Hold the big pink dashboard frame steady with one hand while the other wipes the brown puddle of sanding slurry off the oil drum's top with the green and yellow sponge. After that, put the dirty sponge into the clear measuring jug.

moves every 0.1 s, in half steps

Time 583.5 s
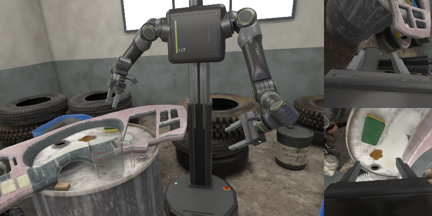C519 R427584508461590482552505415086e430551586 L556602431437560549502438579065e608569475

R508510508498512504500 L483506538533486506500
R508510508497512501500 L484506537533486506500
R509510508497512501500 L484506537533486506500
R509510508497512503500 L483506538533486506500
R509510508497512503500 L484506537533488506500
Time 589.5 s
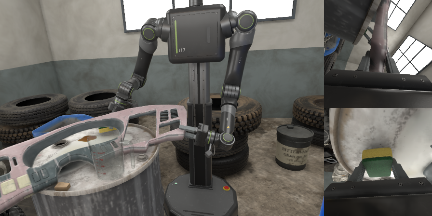C519 R421613507453587482536500407062e455567590 L512610476406478525509411455033e585581519

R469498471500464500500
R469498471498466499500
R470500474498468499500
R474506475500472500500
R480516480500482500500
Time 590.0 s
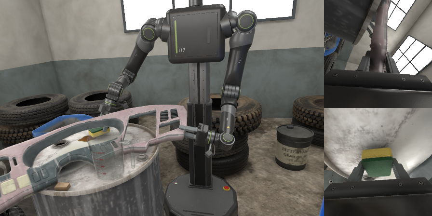C519 R412614499461587468563500422061e441559589 L512610476406478525509411455033e585581519

R484522486500490500500
R487522490
R487518490
R483510484
R477504479
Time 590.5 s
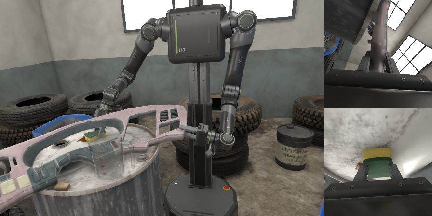C519 R407619495463587467567500425044e440561585 L512610476406478525509411455033e585581519

R470504474
R465502471
R466502474
R467502481
R469502497
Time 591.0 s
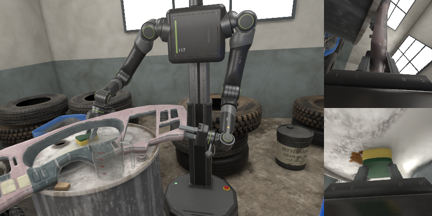C519 R398619488463587467567500425044e434560577 L512610476406478525509411455033e585581519

R469502515
R471502531
R473502541
R479502543
R488502543
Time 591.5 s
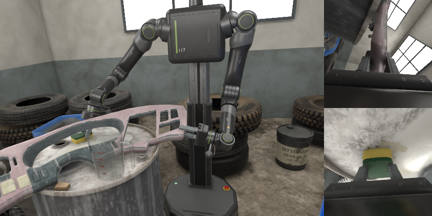C519 R390619495463587466567499426044e429554582 L512610476406478525509411455033e585581519

R504502541
R520502539
R531502538
R535502535
R532500532
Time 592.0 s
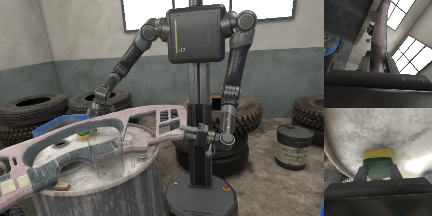C519 R395619504463586466567499425044e431550591 L512610476406478525509411455033e585581519

R527494527
R520478520
R512460512
R512442512
R518432514
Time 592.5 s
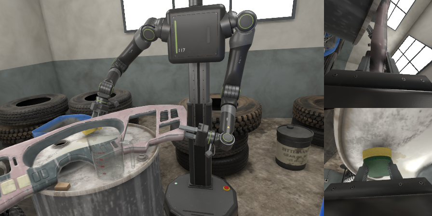C519 R400611509463587467566500425044e428542596 L512610476406478525509411455033e585581519

R520444515
R516464514
R510482507
R504494502
hold
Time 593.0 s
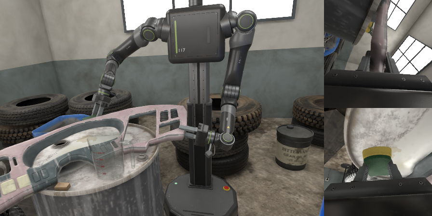C519 R403603511463587467566500425044e422531598 L512610476406478525509411455033e585581519

hold
R504488495498504499500
R507476488495510498500 L502500501499502497537
R513460475489520495500
R518446460486530492500
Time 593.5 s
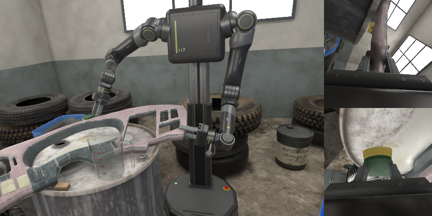C519 R404598508462586466560495420044e420530596 L512610476406478525509411456033e585581519

R523436447483536488500
R527430438480538485500
R530430432478540481500 L504498502500500500500
R531434429478540480500 L505498502
R535442426478540475500 L513502499
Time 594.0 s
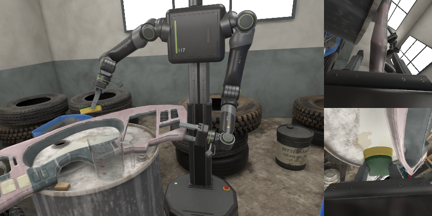C519 R410580490462586464524472407044e414535580 L512610476406479525508411455070e585581519

R539446421478538471500 L521504496
R541452417480536467500 L534506493
R541458417480534465500 L548508490
R541466417481534463500 L561512485
R542470418485532460500 L570514485
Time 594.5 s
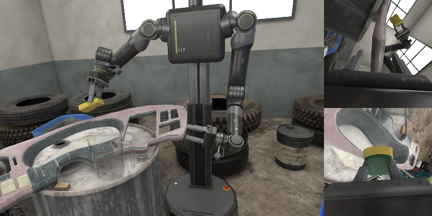C519 R421567466477588459479454414044e416548554 L523612473406479525508411455070e592582517

R542476420490532458500 L573514484
R542480420492532457500 L566512485
R542486418497532457500 L548508490
R541490417500534461500 L530504496
R537494425504532467500 L514502497
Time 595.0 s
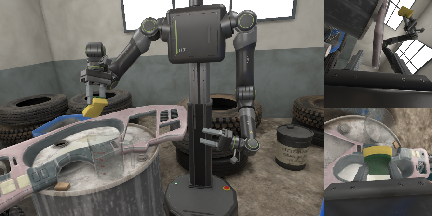C519 R432563443500591458436467430044e425554526 L537616469406479525508411455070e602582512

R534496436506528472500
R526496457503520479500
R516498474500512489500
R507498490
R503496499500502500500
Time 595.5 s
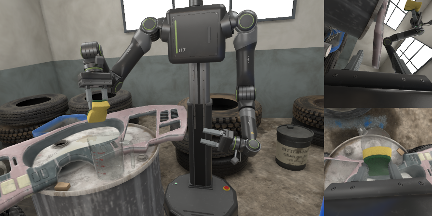C519 R437563431509591460421482441044e432555513 L538616469406479525508411455070e602582512

hold
hold
R506500492501504498500
R513504481503510493500
R521506463505518489500
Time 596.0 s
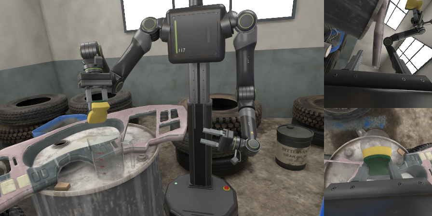C519 R438563429509592461418485444044e434555511 L538616469406479525508411455070e602582512

R527510448506524485500
R529514445507526484500
R527518448508526486500
R521526463506520492500
R513534481502512496500
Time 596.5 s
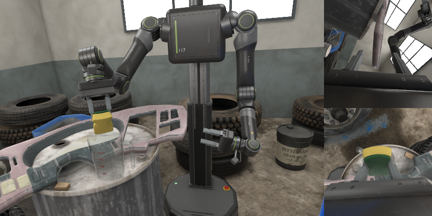C519 R444569415513593465407499464044e444553498 L538616469406479525508411455070e602582512

R507542494
R502548501
R501554503
R501556503
R501554503
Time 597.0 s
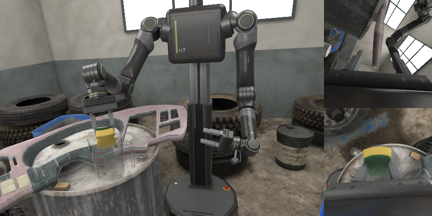C519 R445584414513593465406500466044e449559501 L538616469406479525508411455070e602582512

R502548501
R501544503
R501536503500500500524
R501522503
R501514503
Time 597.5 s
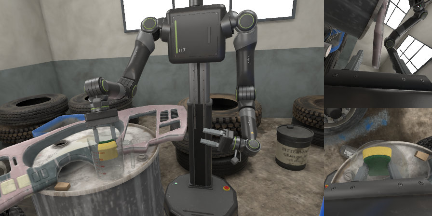C519 R445595414513593465406500466044e451561503 L538616469406479525508411455070e602582512

hold
hold
hold
hold
hold
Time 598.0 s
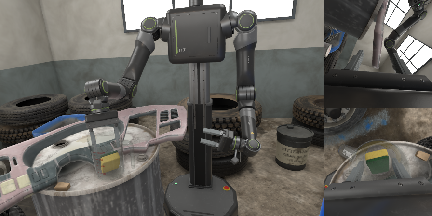C519 R445596414513593465406500466068e451562503 L538616469406479525508411455070e602582512

hold
hold
R501498503500502500500
hold
hold
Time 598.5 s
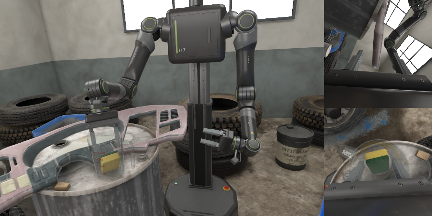C519 R445596414513593465406500466068e451562503 L538616469406479525508411455070e602582512

R503490503500500500505
R503482503500498500500
hold
hold
hold
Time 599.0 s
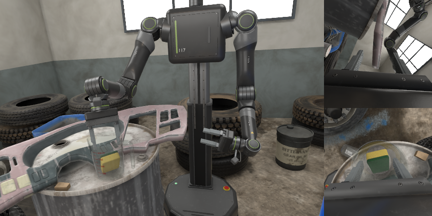C519 R445594414513593465406500466073e451561503 L538616469406479525508411455070e602582512

hold
hold
R501486503
R501470503
R501452503
